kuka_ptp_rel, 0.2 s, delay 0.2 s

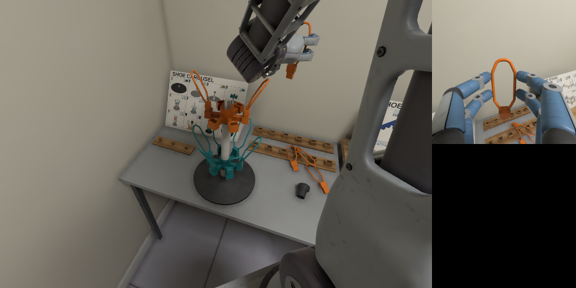R joints 5 9 133 64 -61 57, 744 -245 508, 53 -84 -14, -85 -53 -2, 42, tips 19 -29 146, 18 29 147, -18 29 147, -18 -29 147. Torso joints 483. Base. Head -19 44. Camera 252 163 698, 68 -23 -69, -32 -95 0

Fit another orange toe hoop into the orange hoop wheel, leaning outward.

PTP_REL {A1 -4.84, A2 3.07, A3 -3.48, A4 8.00, A5 -0.44, A6 -3.42}
GRIP(26.9)
